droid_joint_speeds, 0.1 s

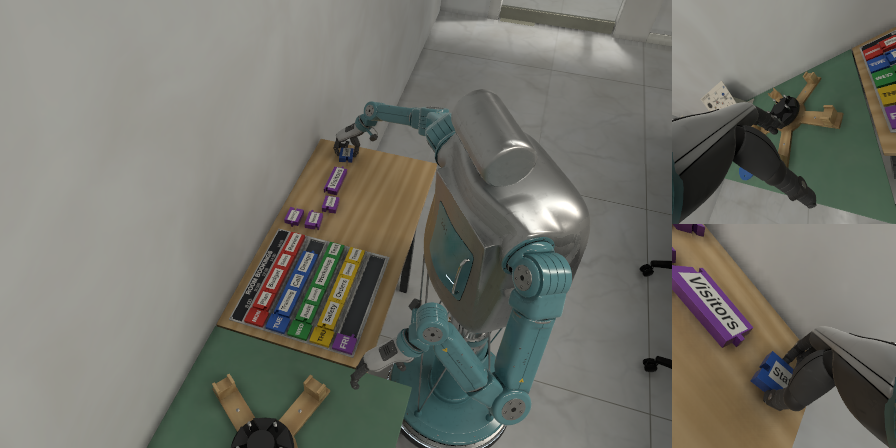R joints -31 51 41 50 97 -43 -54, 173 -752 18, 0 0 -100, 91 -41 0, 29, tips 15 16 124, 15 76 126, 7 44 71. L joints 20 27 -10 140 22 -110 29, 402 237 227, 0 0 -100, -100 0 0, 96, tips 15 12 123, 21 -106 124, 4 -106 125. Torso joints 374. Base. Camera 655 804 1450, -18 -64 -75, -96 29 -2

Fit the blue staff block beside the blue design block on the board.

[-0.57, 0.00, 0.31, 0.62, -0.11, 0.02, 0.53, 0.86, 0.000, 0.000, 0.000, 0.000, 0.000, 0.000, 0.000, 0.000, 0.000, 0.00, 0.00, 0.00, 0.00, 0.00, 0.00, 0.00, 0.00, 0.000, 0.000, 0.000, 0.000, 0.000, 0.000, 0.000, 0.000, 0.000, 0.000, 0.000, 0.000, 0.00]
